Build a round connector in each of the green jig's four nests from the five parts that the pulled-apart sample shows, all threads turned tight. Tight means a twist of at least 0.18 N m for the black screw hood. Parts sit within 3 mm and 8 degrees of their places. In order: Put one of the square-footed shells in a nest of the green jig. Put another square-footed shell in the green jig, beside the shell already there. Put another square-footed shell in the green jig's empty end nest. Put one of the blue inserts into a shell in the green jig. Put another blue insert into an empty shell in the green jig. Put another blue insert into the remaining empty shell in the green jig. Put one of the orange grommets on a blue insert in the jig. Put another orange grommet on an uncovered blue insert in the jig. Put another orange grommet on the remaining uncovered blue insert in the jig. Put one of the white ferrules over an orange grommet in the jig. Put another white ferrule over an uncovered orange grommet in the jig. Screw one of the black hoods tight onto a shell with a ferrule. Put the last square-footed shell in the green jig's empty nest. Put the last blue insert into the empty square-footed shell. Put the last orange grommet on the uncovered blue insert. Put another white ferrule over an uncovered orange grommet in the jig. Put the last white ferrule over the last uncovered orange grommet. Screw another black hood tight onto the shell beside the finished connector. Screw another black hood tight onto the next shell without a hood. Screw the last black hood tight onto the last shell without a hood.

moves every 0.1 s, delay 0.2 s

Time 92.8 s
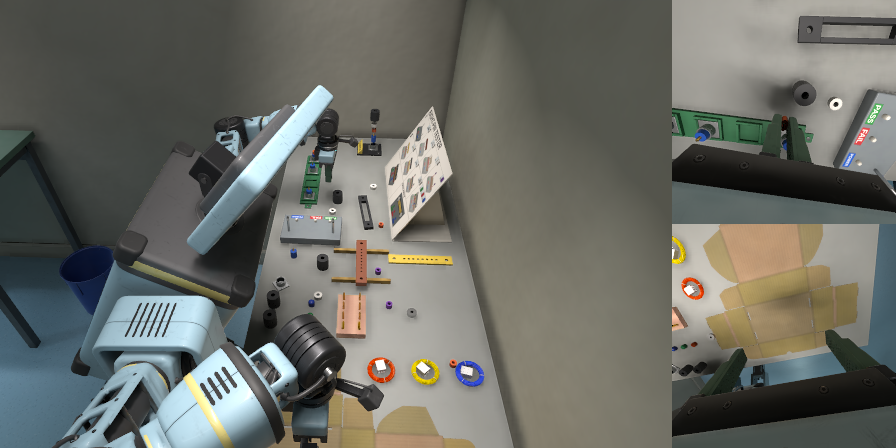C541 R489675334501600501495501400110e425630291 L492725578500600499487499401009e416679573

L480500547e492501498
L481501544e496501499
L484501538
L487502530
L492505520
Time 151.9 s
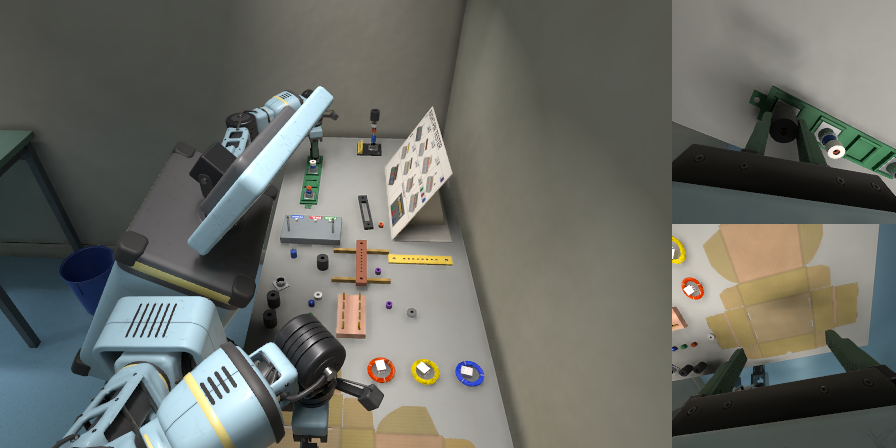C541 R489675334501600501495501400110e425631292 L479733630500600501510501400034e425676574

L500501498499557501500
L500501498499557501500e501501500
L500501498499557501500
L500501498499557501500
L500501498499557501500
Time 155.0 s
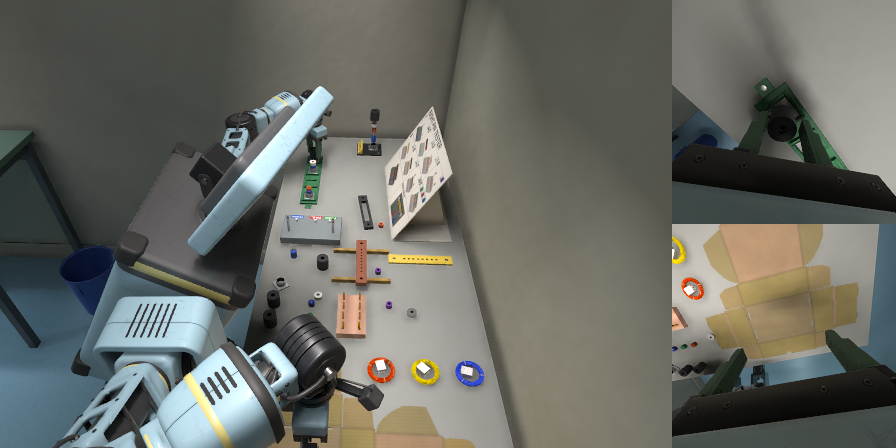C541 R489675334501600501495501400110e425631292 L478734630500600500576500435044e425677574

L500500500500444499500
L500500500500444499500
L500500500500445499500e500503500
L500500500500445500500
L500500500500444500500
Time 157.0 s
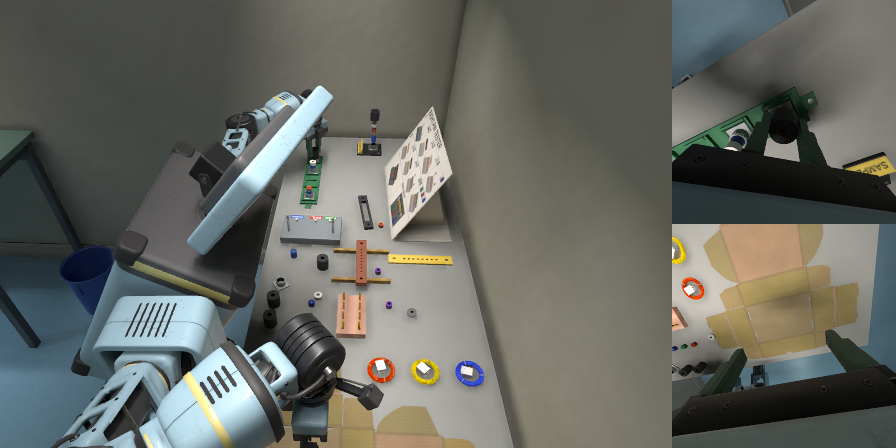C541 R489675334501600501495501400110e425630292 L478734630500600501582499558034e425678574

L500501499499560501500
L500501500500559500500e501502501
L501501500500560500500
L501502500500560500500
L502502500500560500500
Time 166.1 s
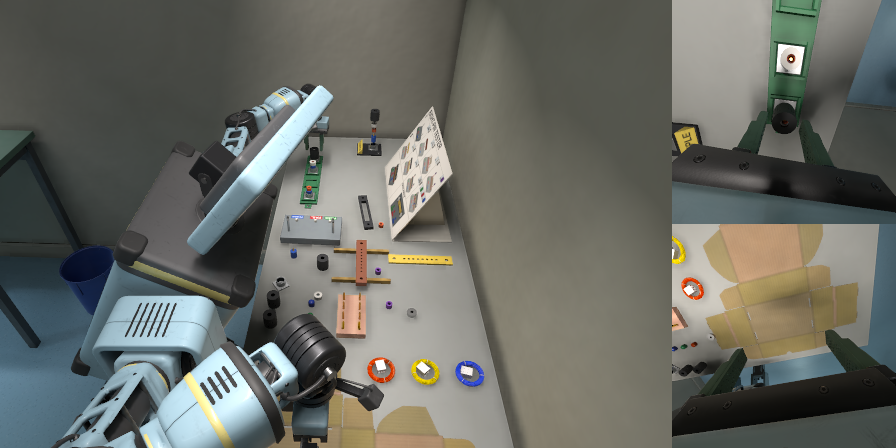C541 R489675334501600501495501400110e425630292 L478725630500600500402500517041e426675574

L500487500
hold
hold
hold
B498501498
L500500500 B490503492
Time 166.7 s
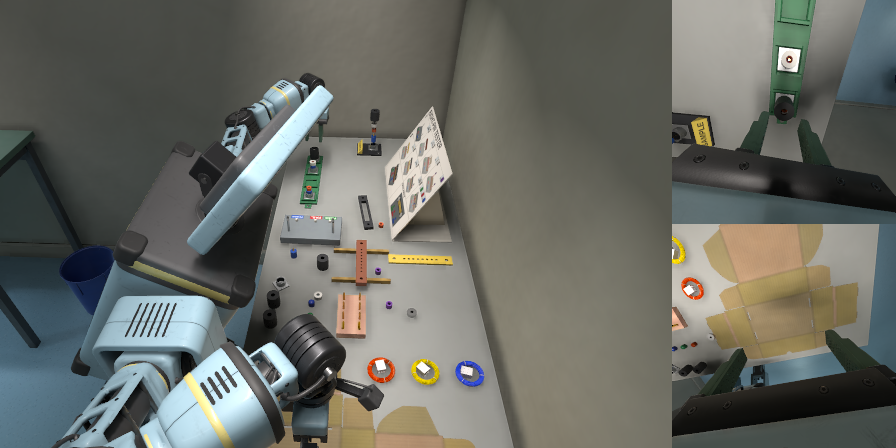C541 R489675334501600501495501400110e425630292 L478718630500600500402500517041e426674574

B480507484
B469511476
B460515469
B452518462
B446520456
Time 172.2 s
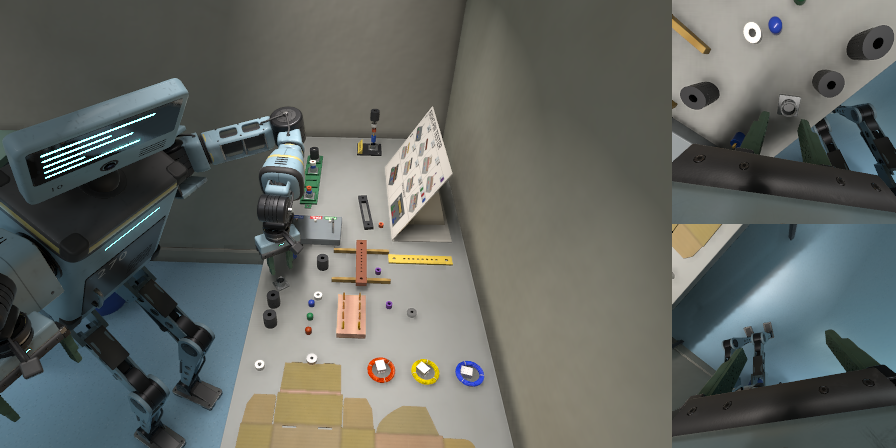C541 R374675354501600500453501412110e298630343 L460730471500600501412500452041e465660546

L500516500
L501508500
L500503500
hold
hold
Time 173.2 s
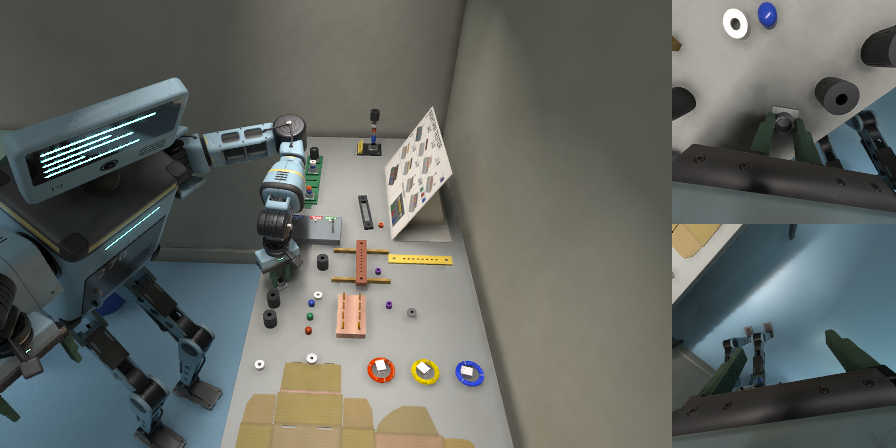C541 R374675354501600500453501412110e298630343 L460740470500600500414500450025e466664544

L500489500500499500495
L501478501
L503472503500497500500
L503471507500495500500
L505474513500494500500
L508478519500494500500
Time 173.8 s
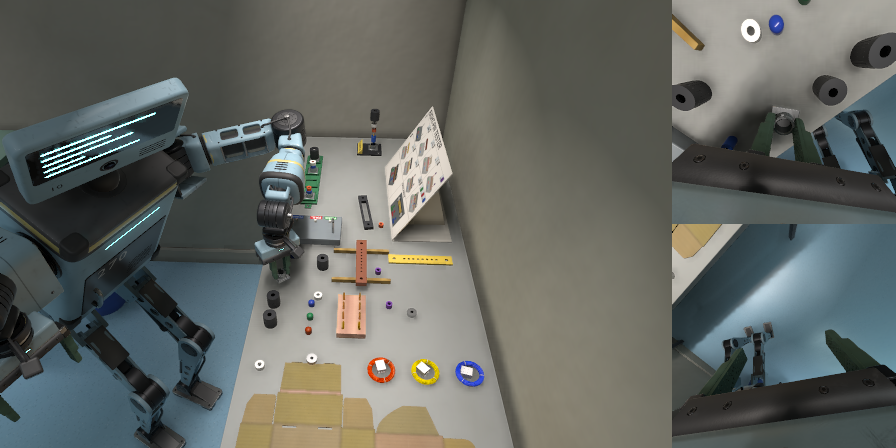C541 R374675354501600500453501412110e298630343 L461731471500600500415500447025e465661546

L512484525501494500500e489494525
L514489531501493500500e486496530
L516494538500492500500
L517497542500491500500
L517499547500490500500
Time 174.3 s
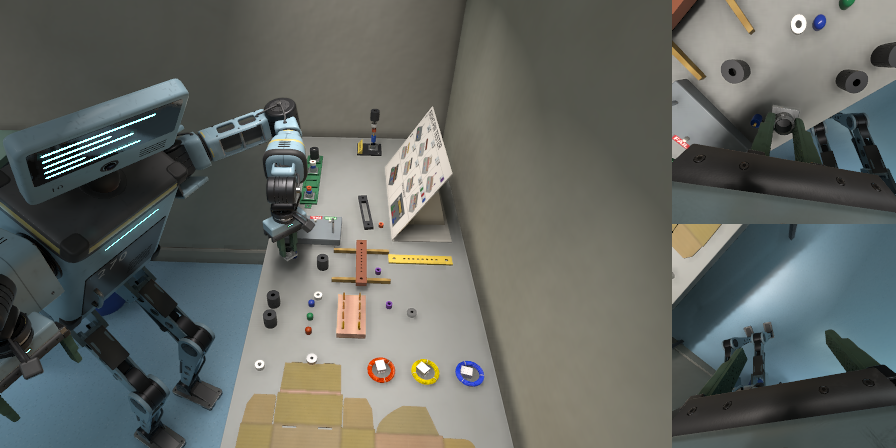C541 R374675354501600500453501412110e298631343 L466721484500600500423500437025e460658558

L518499549500490500500
L517500550501490500500
L515500551501489500500
L513500551500490500500
L511500552500490499500
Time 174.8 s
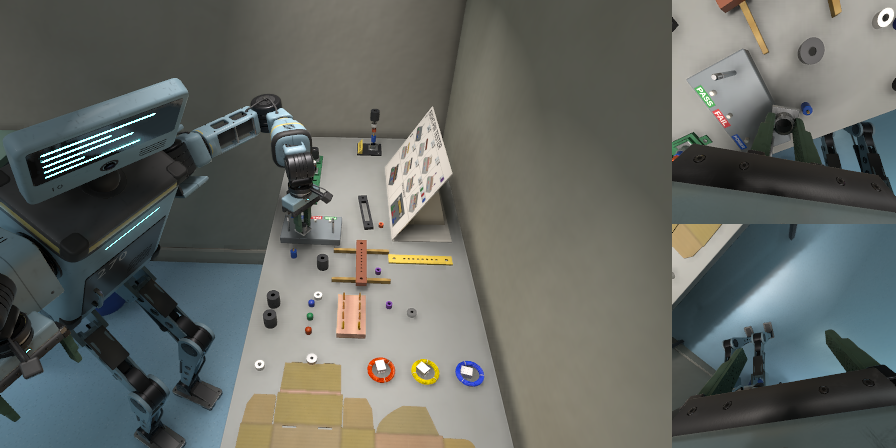C541 R374675354501600500453501412110e298630343 L475721510500600500436500423025e446664579

L509500552501490499500
L507500553501490500500
L504500553500489500500
Re501500500 L502500553500489500500e469515516
L500500553501490500500e471516513
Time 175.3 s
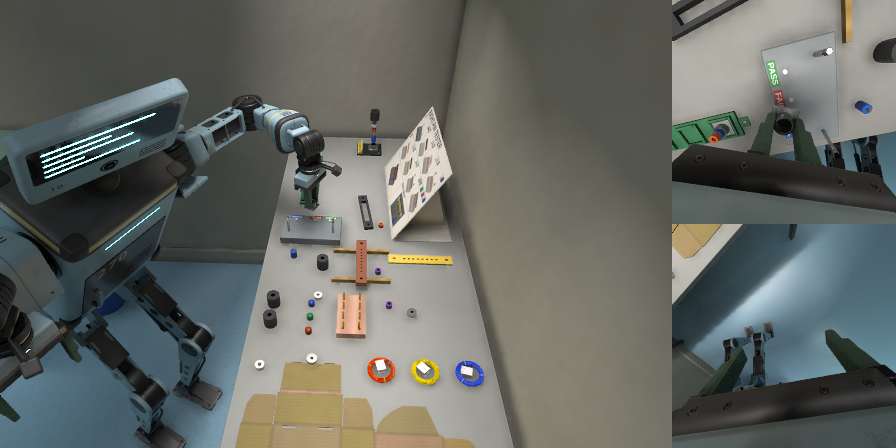C541 R374675354501600500453501412110e298630343 L480721539500600500452500412025e429671593

L499499552501490500500e472513511
L497500553501490500500e473511509
L496500552500490500500e475512507
L495502548500490500500
L495504543501491500500
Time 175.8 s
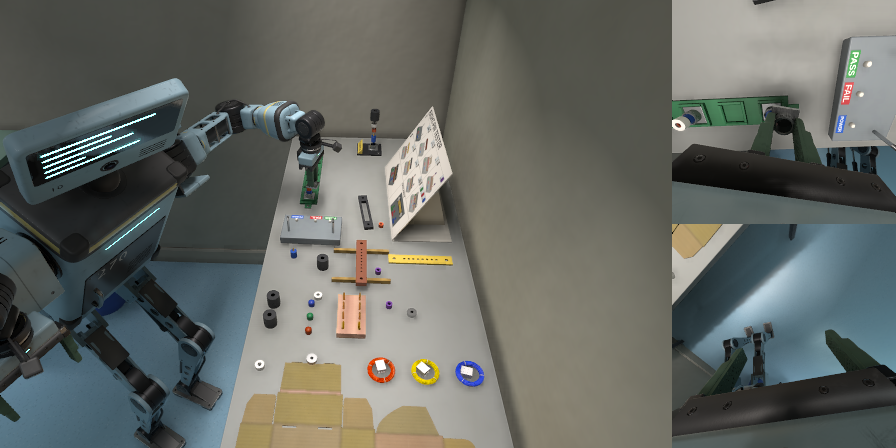C541 R374675354501600500453501412110e298631343 L479721568500600500470500405025e412678600

L495509537501493500500
L496514530500494500500
L497519523500494500500
L498522515501494500500e492504501
L499520507501496500500e496505500
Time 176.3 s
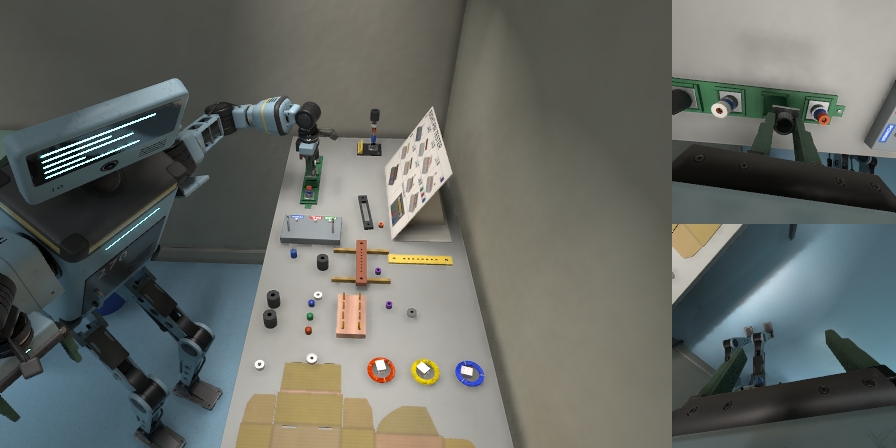C541 R374675354501600500453501412110e298631343 L477726588500600500484499401025e403681603

L500515502500498500500
L500508500
hold
L500500500
hold
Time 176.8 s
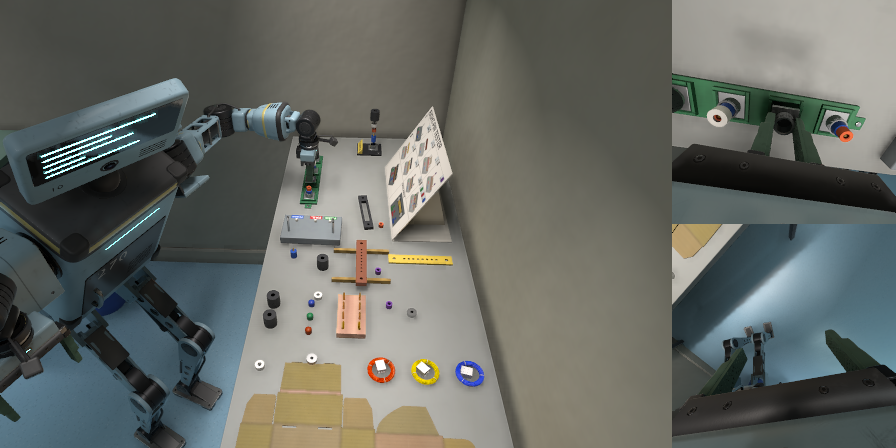C541 R374675354501600500453501412110e298631343 L476734591500600500489500401025e401683603

hold
L500502500500499500500
L501505500
L501506500
L500506500
L500506500500500499500
L500507500
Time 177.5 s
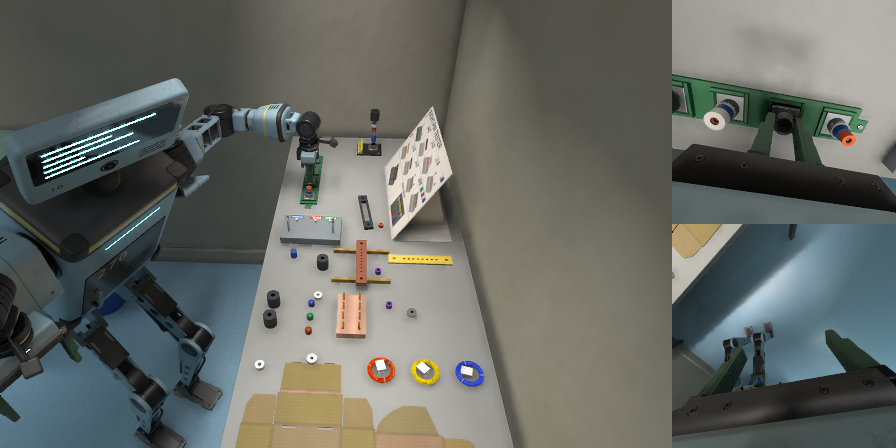C541 R374675354501600500453501412110e298631343 L477736592500600500490500400025e401683603

hold
hold
L500501500
hold
L500501500500500500512
hold
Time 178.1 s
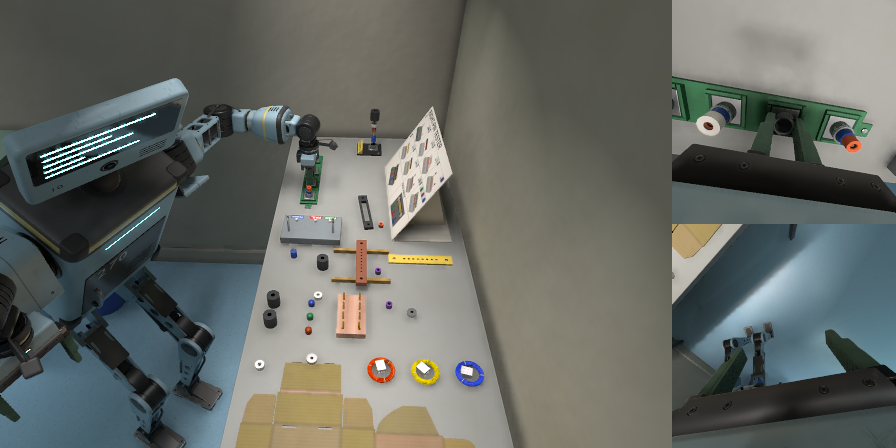C541 R374675354501600500453501412110e298631343 L477738592500600500490500400025e400683603

hold
hold
L500498500
L500490500
L501482498500500500496
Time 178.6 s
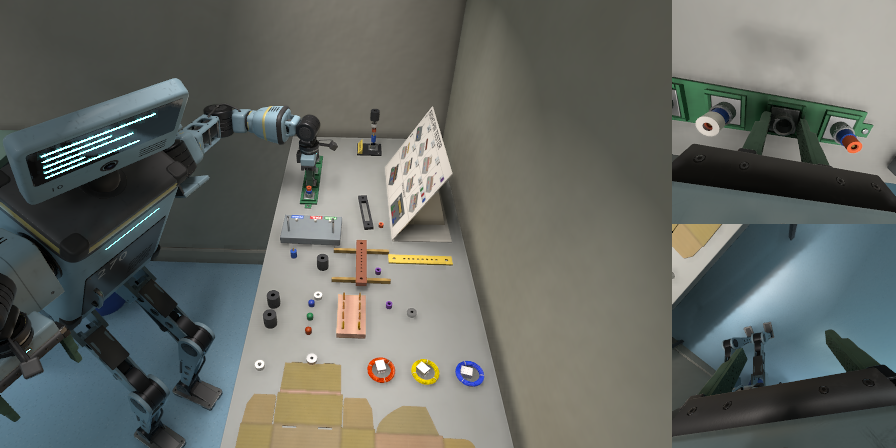C541 R374675354501600500453501412110e298631343 L477738592500600500490500400037e400683603

L503479493e506499499
L506481487e511499498
L511484477e517496497
L514488469e521493496
L516492462e526491494
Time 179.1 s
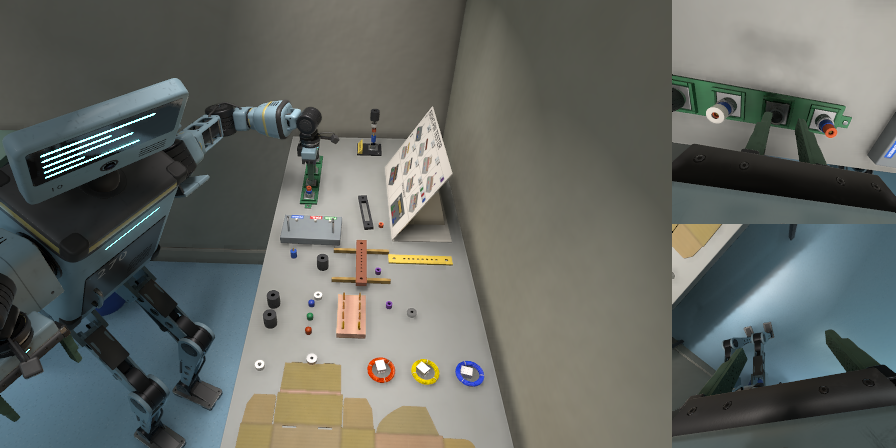C541 R374675354501600500453501412110e298630343 L478729587501600500490500400033e402682602

L515496457e527489493
L511498453e526490492
L506500450
L500500449499501500500
L493501449
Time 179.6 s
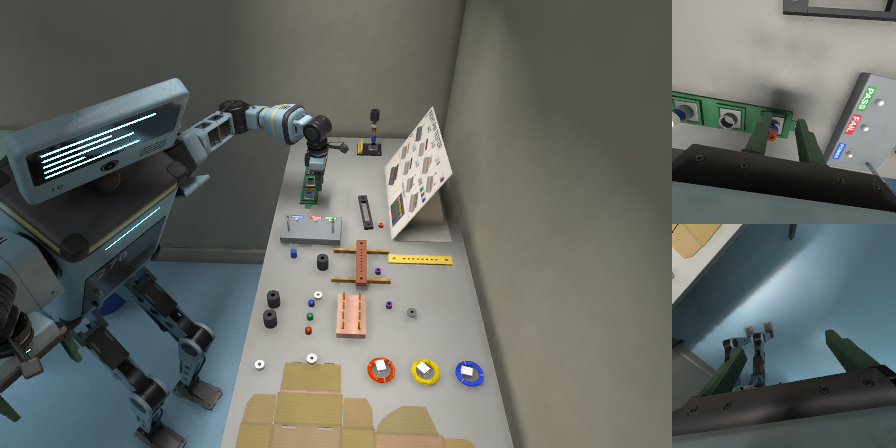C541 R374675354501600500453501412110e298630343 L486726565500600500490500400033e416677599

L487500450
L483500450
L480500451
L479500452500501500500
L480500452
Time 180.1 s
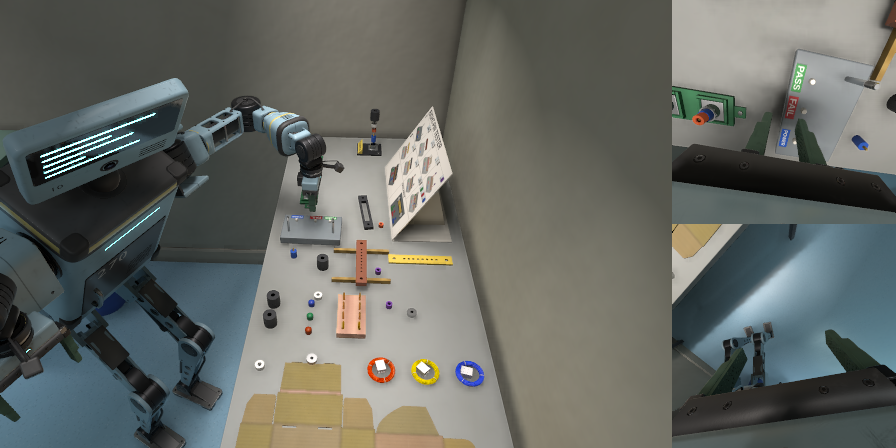C541 R374675354501600500453501412110e298630343 L480726537500600500489500401033e427672594

L481500452
Re501500500 L483501453e530486476
L486503454e530484473
L489507460
L492513469499501501500
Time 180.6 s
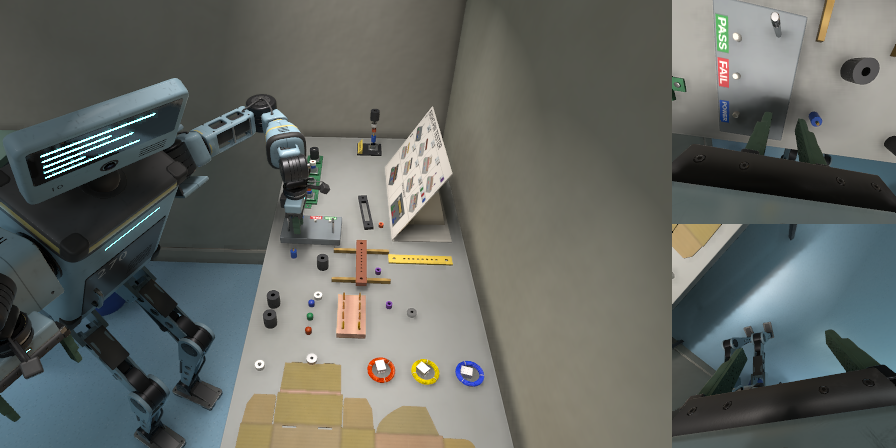C541 R374675354501600500453500412110e298630343 L470727511501600501488501401033e441667584

L495517481
L498520490
L499519496
L500515499
L500508501
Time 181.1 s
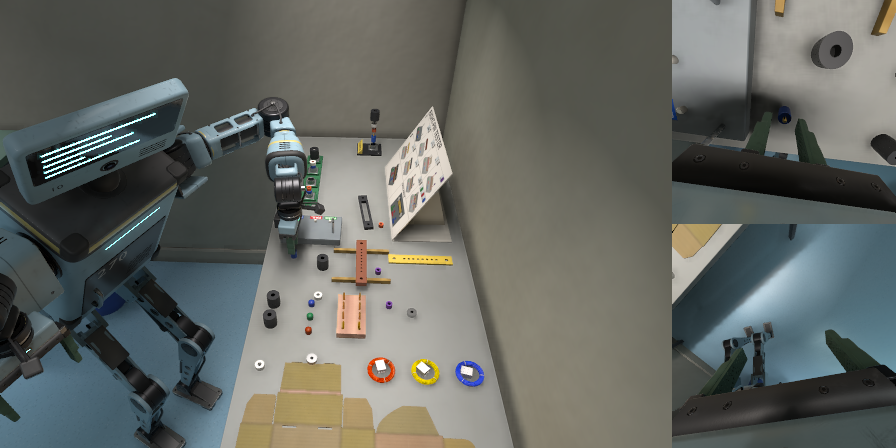C541 R374675354501600500453501412110e298631343 L467736499500600500488500401033e452665572

hold
L500500500
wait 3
L501500500
hold
hold
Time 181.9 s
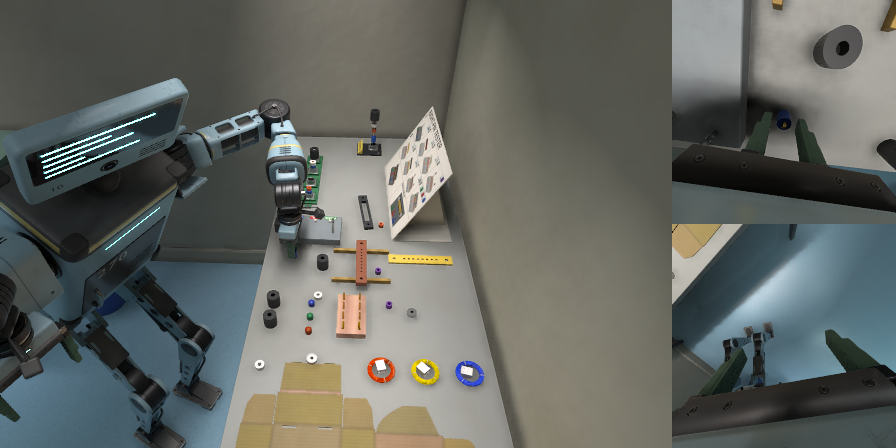C541 R374675354501600500453501412110e298631343 L467738499500600500488500401033e452666572

hold
L500500500500500500482
hold
hold
L500500500500500500495
L500494500
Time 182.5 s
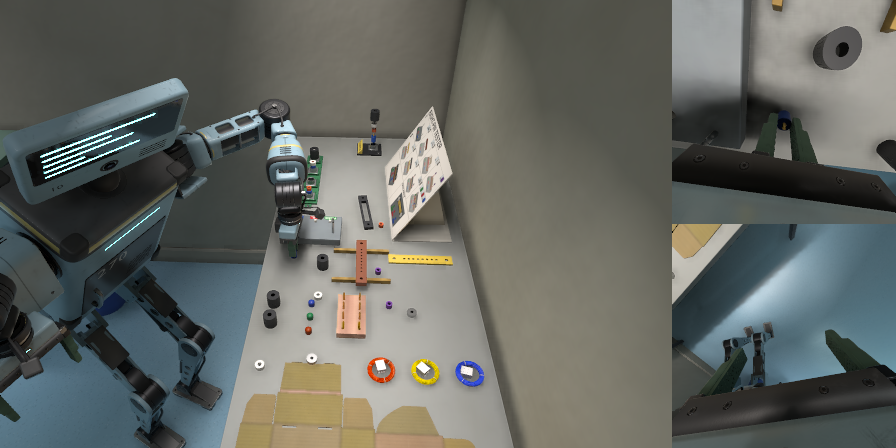C541 R374675354501600500453501412110e298631343 L467738499500600500488500401018e452666572

L500485500
L501477501e496491502
L501472504
L502472509
L503476515
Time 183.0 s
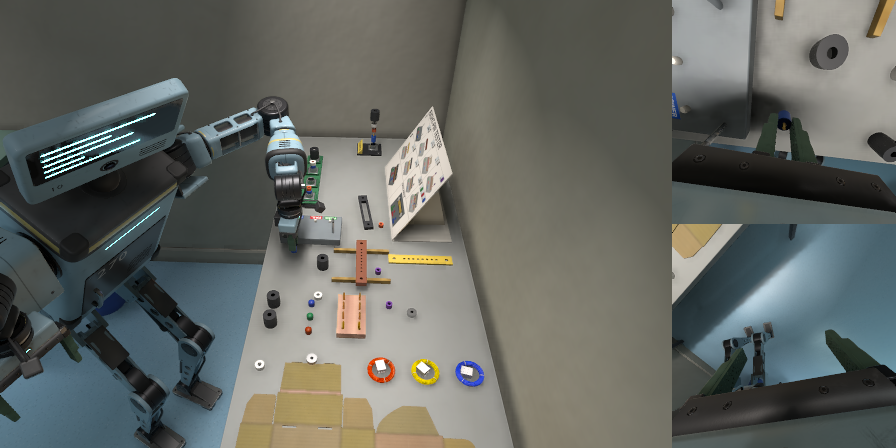C541 R374675354501600500453501412110e298630343 L467729499500600500488500401018e450663574

L505481522
L507485528
L508490535
L509495542
L510498547
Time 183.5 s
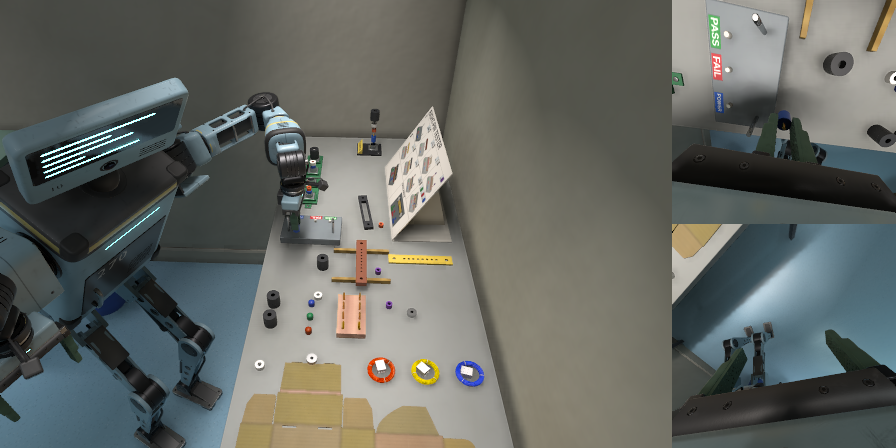C541 R374675354501600500453501412110e298630342 L470719510500600499487499401018e444664581

L509500549
L508500550
L508500551e468517516
L507500551e471517514
L506500551e473515511
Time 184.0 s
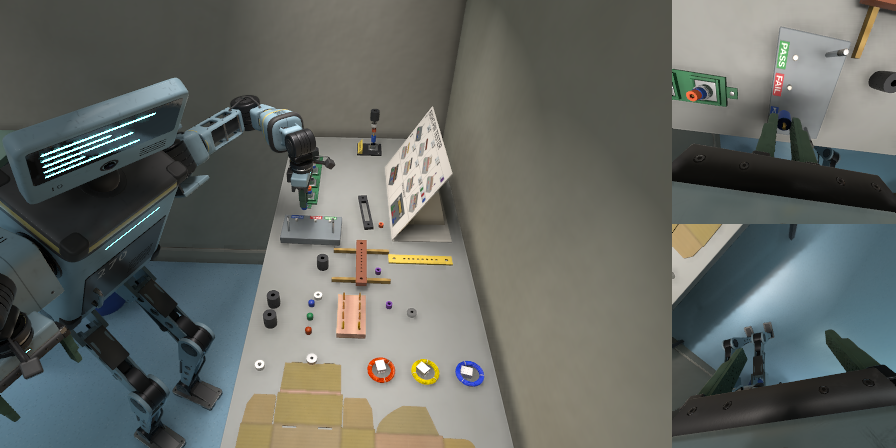C541 R374675354501600500453501412110e298631342 L474719537500600499487499401018e427671594

L504500552e475509509
L503500551
L502501551
L501501551
L500502549
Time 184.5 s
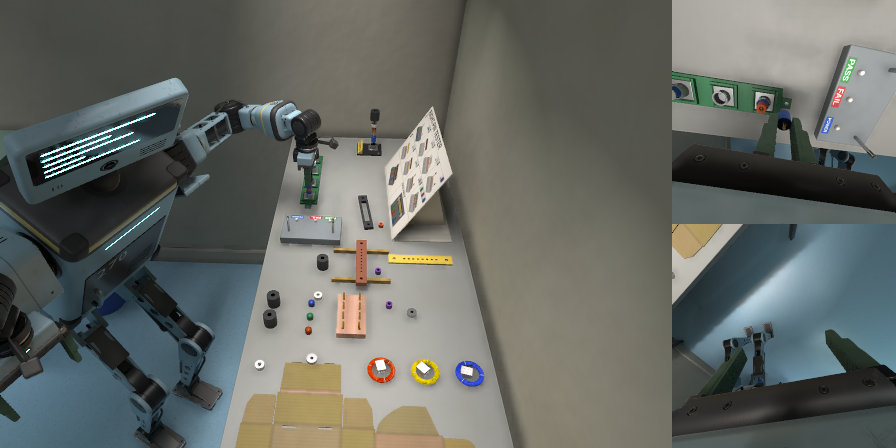C541 R374675354501600500453501412110e298631343 L477719567500600499487499401018e409679601

L500505544e485506503
L500510536e489505502
L500515527e492505501
L500516518501500500500
L500516509
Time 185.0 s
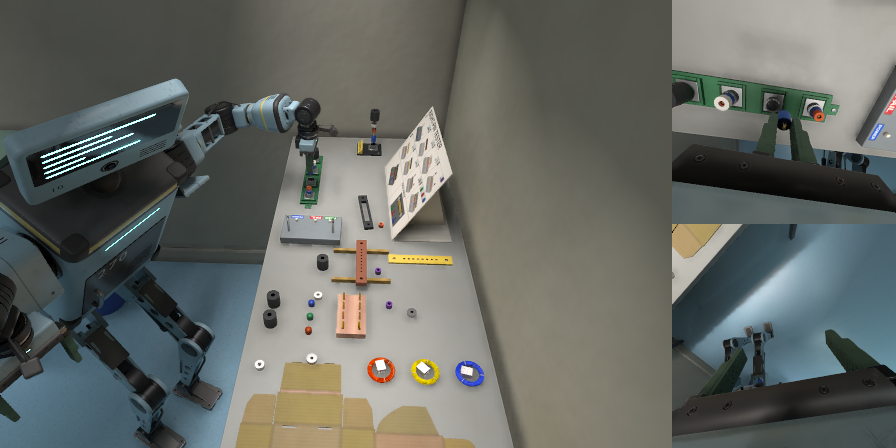C541 R374675354501600500453501412110e298631343 L477723589500600499488499401018e402681603

L500512503
L500505500
hold
hold
hold
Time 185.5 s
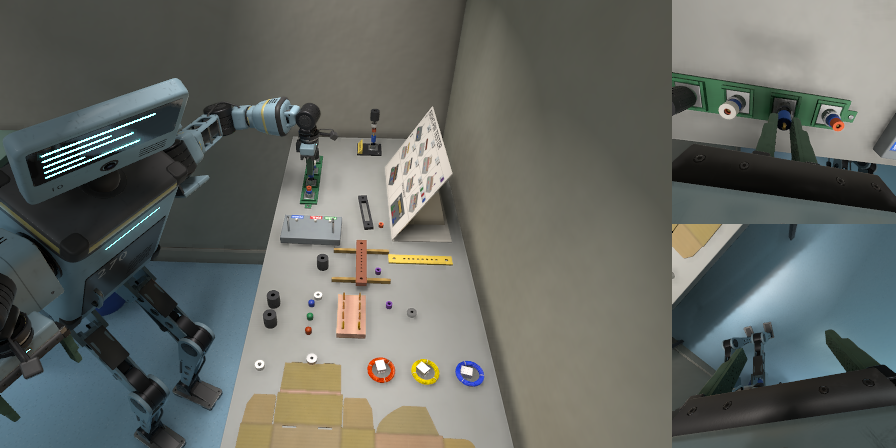C541 R374675354501600500453501412110e298631343 L477728591500600500488500401018e401682603

L500504500
L500507500
L500507500
L500506500
L500506500500500499500
L500506500
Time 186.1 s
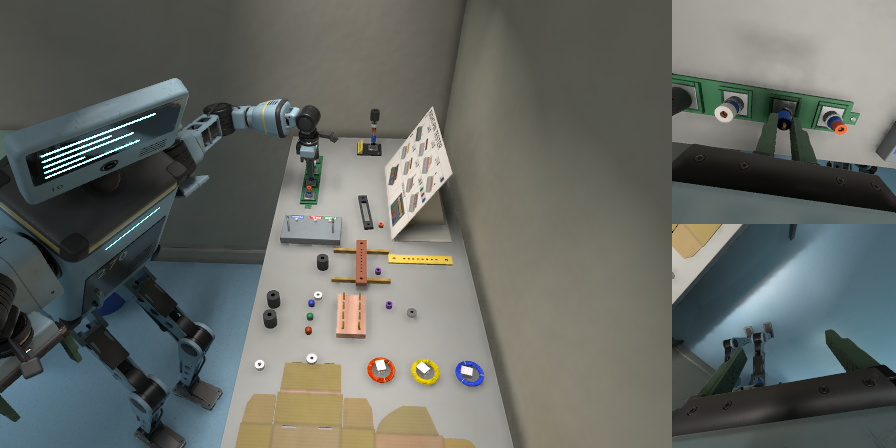C541 R374675354501600500453501412110e298631343 L477731591500600500488500401018e401682603

L500507500
L500508500
L500506500
L499505500
L500503500
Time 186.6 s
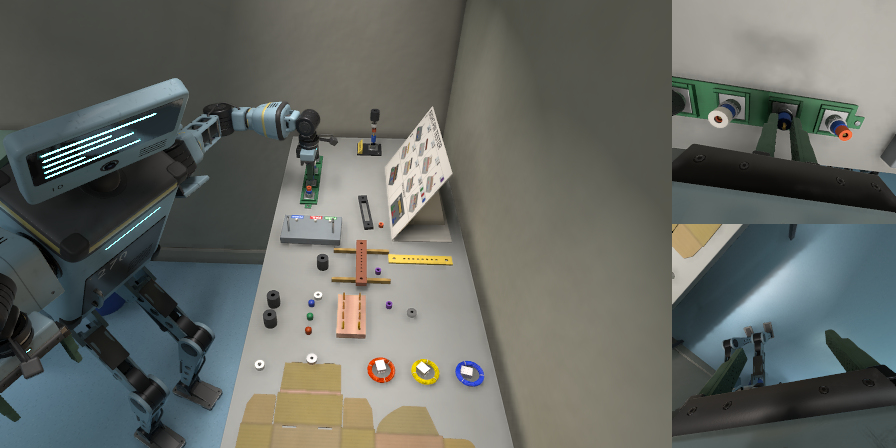C541 R374675354501600500453501412110e298631343 L477734591501600500488500401018e400682603

hold
L500501500
hold
L500501500500500500513
hold
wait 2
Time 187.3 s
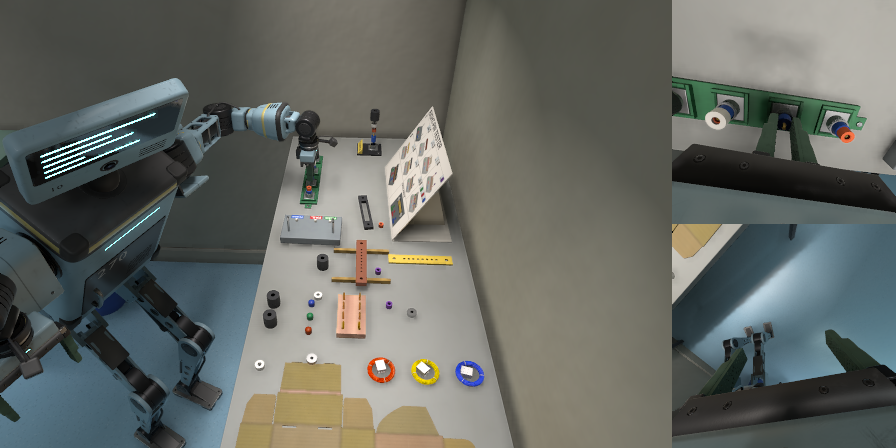C541 R374675354501600500453501412110e298631343 L476735591501600500488500401024e400682603

L500499500
L500491500
L501484499e504502499
L506482494
L513485488
L522490479
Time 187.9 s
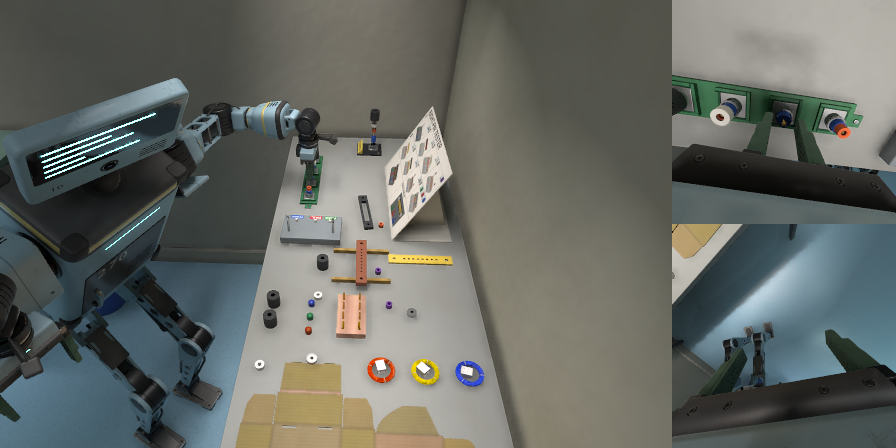C541 R374675354501600500453501412110e298631343 L477730591500600500488500401031e402682603

L530494471
L535497466
L536499464
L536500464
L536500464
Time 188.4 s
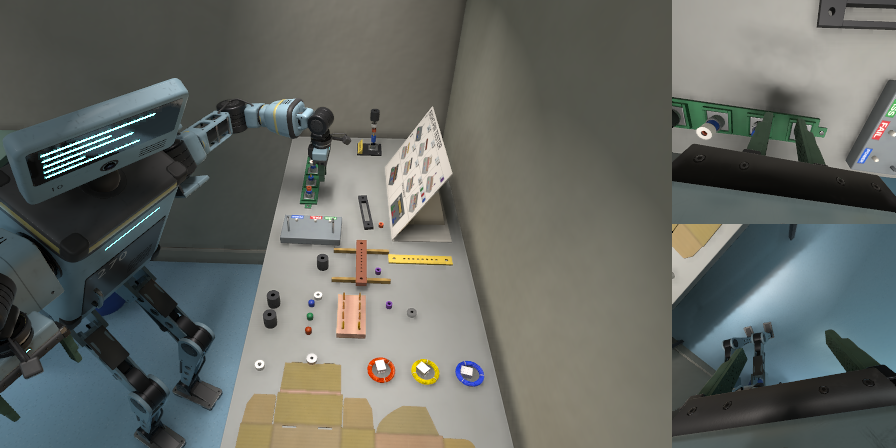C541 R374675354501600500453501412110e298631343 L492726577500600500488500401031e420674598

L537500464
L537500465
Re501500500 L537500465e539485468
L537500464
L537499464
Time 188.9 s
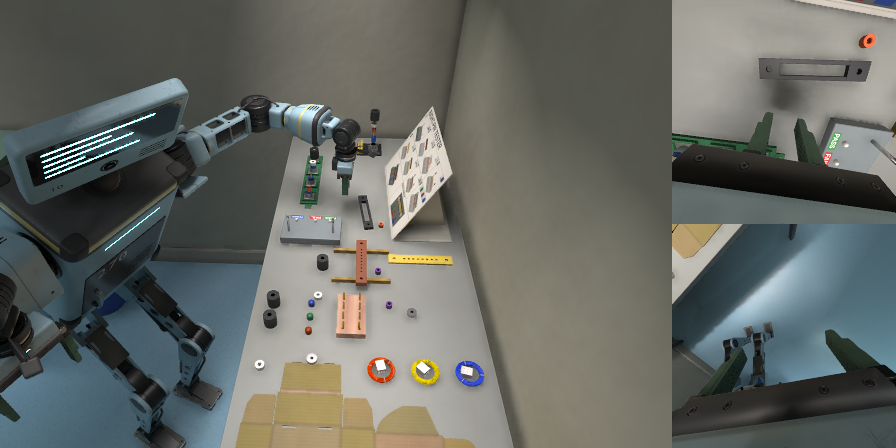C541 R374675354501600500453501412110e298631343 L510726559500600500488500401031e438668587

L535502466
L531505470
L527509474
L521514480
L516518485
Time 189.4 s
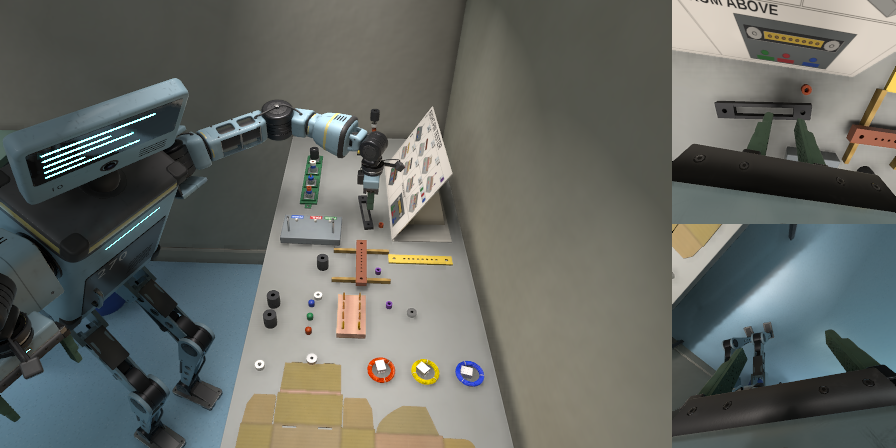C541 R374675354501600500453501412110e298631343 L529727541500600500488500401031e456664566

L509522491
L504524496e505507490
L501521499
L501516500
L500509500
